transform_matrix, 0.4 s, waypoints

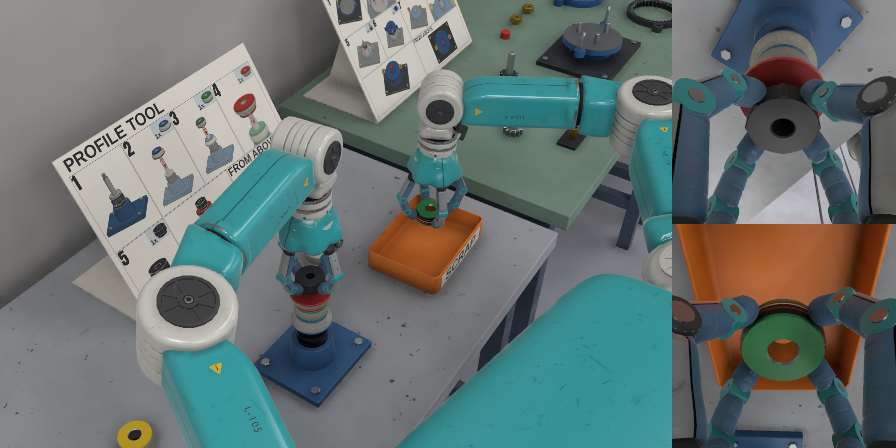R 495 -374 87, 0 0 -100, -85 53 0, 43, tips 0 -28 122, 27 0 122, 0 28 122, -29 0 122. L 459 -70 168, 0 0 -100, 2 -100 0, 32, tips 0 22 122, 23 0 122, 0 -23 122, -22 0 122. Base. Camera -130 463 950, 54 -53 -65, -70 -71 0
right matrix: -0.528 -0.849 0.003 0.495 -0.849 0.528 -0.002 -0.374 0.000 -0.004 -1.000 0.087; gripper: 0.043; thumb: 0.000 -0.028 0.122; index: 0.027 0.000 0.122; middle: 0.000 0.028 0.122; ring: -0.029 0.000 0.122
left matrix: 1.000 0.023 -0.001 0.459 0.023 -1.000 0.000 -0.070 -0.001 0.000 -1.000 0.168; gripper: 0.032; thumb: 0.000 0.022 0.122; index: 0.023 0.000 0.122; middle: 0.000 -0.023 0.122; ring: -0.022 0.000 0.122
base: 0.000 0.000 0.000

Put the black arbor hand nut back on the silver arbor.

right matrix: -0.528 -0.849 0.003 0.495 -0.849 0.528 -0.002 -0.373 0.000 -0.003 -1.000 0.088; gripper: 0.028; thumb: 0.000 -0.016 0.118; index: 0.011 -0.004 0.116; middle: 0.000 0.012 0.116; ring: -0.011 -0.004 0.115
left matrix: 0.584 -0.812 -0.002 0.460 -0.812 -0.584 0.001 -0.068 -0.001 0.001 -1.000 0.165; gripper: 0.017; thumb: 0.000 -0.002 0.108; index: -0.011 0.000 0.100; middle: 0.000 0.011 0.100; ring: 0.011 0.000 0.099
